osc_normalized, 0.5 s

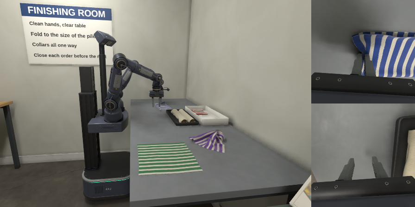R 408 -217 87, 0 0 -100, 100 0 0, 41. L 510 168 14, 0 -7 -100, 5 -100 7, 5. Base. Camera 206 -1507 401, 15 96 -22, 99 -15 1

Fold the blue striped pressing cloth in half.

[0.000, 0.000, 0.000, 0.000, 0.000, 0.000, 0.25, 0.003, -0.014, 0.062, 0.016, -0.001, -0.001, 0.88, 0.000, 0.000, 0.000]
